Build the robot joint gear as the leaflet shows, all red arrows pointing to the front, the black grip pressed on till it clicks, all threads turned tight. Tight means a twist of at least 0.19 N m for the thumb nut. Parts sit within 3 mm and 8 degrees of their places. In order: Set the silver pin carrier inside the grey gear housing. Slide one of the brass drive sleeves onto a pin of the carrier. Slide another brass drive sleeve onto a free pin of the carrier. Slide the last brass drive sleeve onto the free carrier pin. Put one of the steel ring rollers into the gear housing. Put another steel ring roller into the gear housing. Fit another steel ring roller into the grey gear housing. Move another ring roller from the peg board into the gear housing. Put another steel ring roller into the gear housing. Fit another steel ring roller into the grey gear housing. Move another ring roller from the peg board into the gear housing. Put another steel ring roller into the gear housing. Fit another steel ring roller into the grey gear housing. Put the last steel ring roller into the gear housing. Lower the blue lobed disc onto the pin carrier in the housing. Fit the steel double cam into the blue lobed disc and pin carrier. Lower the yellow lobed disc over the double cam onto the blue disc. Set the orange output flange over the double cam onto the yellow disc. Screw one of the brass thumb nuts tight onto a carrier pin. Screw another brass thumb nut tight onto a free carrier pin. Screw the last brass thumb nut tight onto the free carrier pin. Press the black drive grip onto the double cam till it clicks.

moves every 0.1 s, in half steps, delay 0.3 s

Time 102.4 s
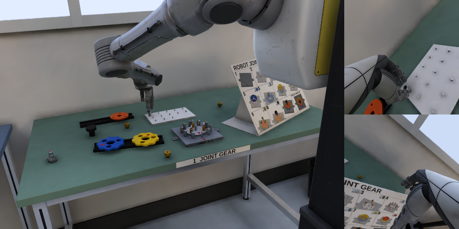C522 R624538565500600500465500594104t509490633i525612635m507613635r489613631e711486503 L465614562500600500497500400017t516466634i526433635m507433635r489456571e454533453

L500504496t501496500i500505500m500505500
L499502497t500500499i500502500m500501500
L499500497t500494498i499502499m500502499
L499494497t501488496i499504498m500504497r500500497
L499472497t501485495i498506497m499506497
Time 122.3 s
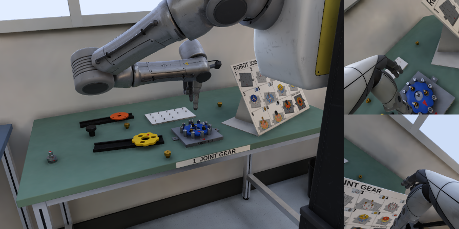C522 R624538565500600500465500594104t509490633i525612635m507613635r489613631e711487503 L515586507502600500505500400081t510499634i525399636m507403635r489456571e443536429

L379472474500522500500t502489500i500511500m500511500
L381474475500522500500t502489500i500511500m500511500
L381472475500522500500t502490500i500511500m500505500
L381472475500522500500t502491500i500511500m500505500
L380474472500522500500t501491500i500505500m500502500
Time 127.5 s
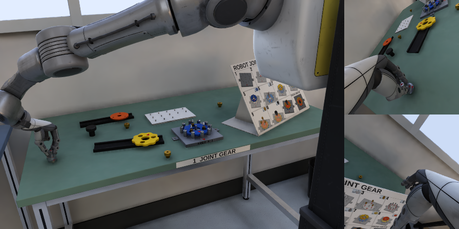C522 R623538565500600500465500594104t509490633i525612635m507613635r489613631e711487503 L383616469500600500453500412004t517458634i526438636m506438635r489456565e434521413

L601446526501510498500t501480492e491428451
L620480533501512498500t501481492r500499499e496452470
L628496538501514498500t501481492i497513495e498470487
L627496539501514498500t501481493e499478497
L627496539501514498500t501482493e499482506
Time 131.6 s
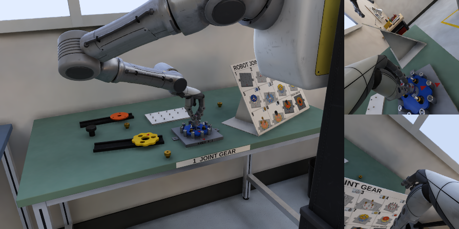C522 R624538565500600500465500594104t509490633i525612635m507613635r489613631e711487503 L516605508504599516416512447004t517458634i527438635m507438635r489454560e438527426

Lt498482493
Lt498482493
L498500499498498499500t498482493
L498504499497496498500t498482493
L500512500t498482493
L501518498t498482493
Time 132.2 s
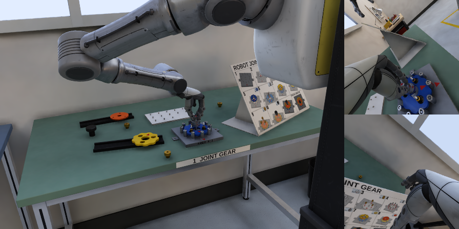C522 R624538565500600500465500594104t509490633i525612635m507613635r489613631e711487503 L516605508504599516416512447004t517458634i527438635m507438635r489454560e438527426

L499522497t498482493
L500520496t498482493
L500512496t498482493
Lt498482493i496514494
Lt498482493
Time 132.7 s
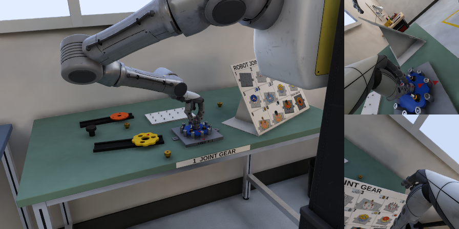C522 R624538565500600500465500594104t509490633i525612635m507613635r489613631e711487503 L515610508504599514417511445004t517458634i527438635m507438635r489454560e439529426

Lt498482493
Lt498487495i498510496m500507496
Lt499495499i499504499m500502499
L501496498t500500499i500499500m500499500
L501498498t500501500
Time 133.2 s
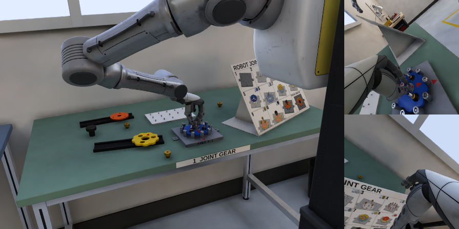C522 R624538565500600500465500594104t509490633i525612635m507613635r489613631e711487503 L516611508504599514417512445004t517458634i526438635m506438635r489454560e440531426

Li500499500m500499500
Lm500499500
L499496497t500502500i500497500m500497500
Lt500503500i500496500m500495500
L499492497500498500500m500497500
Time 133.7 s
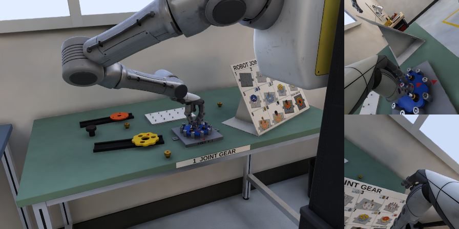C522 R624538565500600500465500594104t509490633i525612635m507613635r489613631e711487503 L516611508504599514417511445008t517461634i526436636m507437635r489454560e440531426

L495472497500496500500t500503500i500499500m500499500r500501504
L487456495497490501500r500503507
L454462487487470502500t500502500i499501500r500503507
L418478478478446501500r500501506
L396494472479432500500r500500504
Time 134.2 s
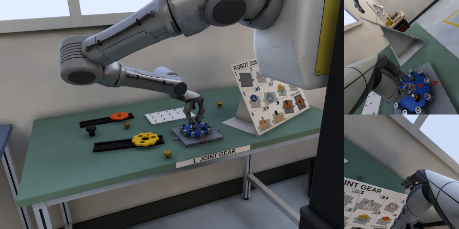C522 R624538565500600500465500594104t509490633i525612635m507613635r489613631e711487503 L515607508504599514418511443015t516464634i526432636m507433635r489455563e439530425

L389504468487428499500
L387510467493426500500
L387510467499426502500r500500501e505522415
L391514469501428503500
L400518472501432503500
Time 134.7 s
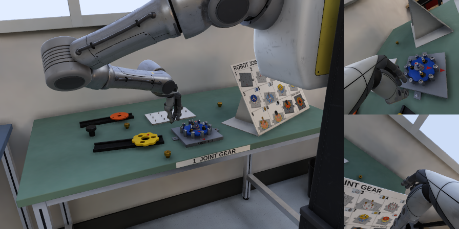C522 R623538565500600500465500594104t509490633i525612635m507613635r489613631e711487503 L492604502501600500458500409016t516466634i525433636m507433635r489457571e436529409

L430528480502452501500
L461536487502474501500
L485526494499490502500
L498510496499496502500
L501500498
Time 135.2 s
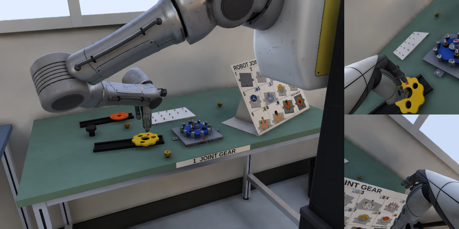C522 R623538564500600500465500594104t509490633i525612635m507613635r489613631e711487503 L468609496501600500511500401016t516466634i525433636m507433635r489457571e438535391

hold
hold
hold
hold
L503498499
hold
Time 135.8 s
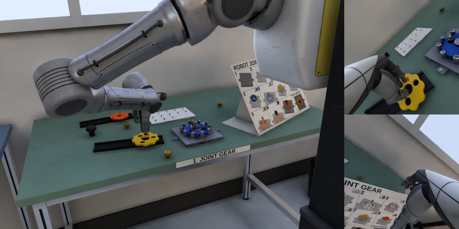C522 R623538565500600500465500594104t509490633i525612635m507613635r489613631e711487503 L467611495500600500514500401016t516466634i525433636m507433635r489457571e440537390

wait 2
Lt499502501i500497501
Lt498511503i499486503m499507496
Lt496526502i498471502m499520475
Lt494536499i494463499m500521455
Lt495533496i495470496m501510457
Li493484496m501501476
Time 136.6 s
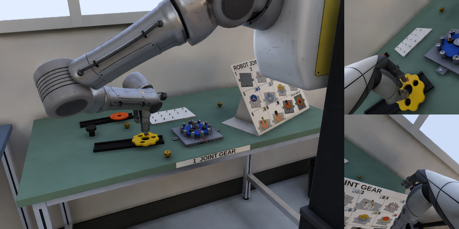C522 R623538565500600500465500594104t509490633i525612635m507613635r489613631e711487503 L467611496500600500514500401022t515469635i525428637m506435634r489457571e440538390

Lm501500492
Lm500499495
hold
L498508499
L497522501
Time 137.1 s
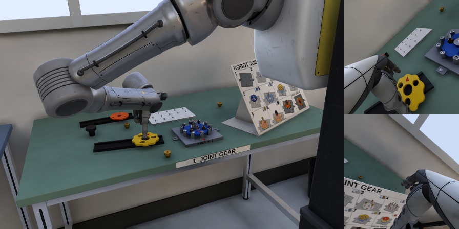C522 R623538565500600500465500594104t509490633i525612635m507613635r489613631e711487503 L467611496500600500514500401072t509510633i517389635m507454584r489457571e440538390

L500530500
L501530498
L501524498
L501520498
L501514498
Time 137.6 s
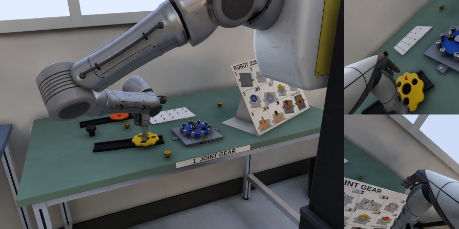C522 R623538565500600500465500594104t509490633i525612635m507613635r489613631e711487503 L467615496500600500514500401074t509510633i516388634m506453580r489457571e441540391

hold
hold
hold
Lt501493501i500503501
Lt501492501i500505501
